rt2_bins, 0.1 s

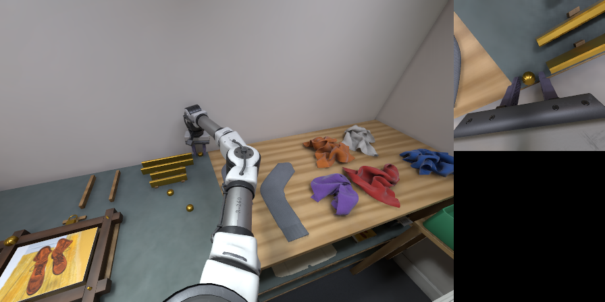R 923 -89 871, 4 -2 -100, 26 96 -1, 38. Base. Camera 252 -25 1427, 74 -23 -64, -30 -96 0

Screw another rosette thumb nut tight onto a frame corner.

0 128 128 128 128 128 128 167 128 128 128
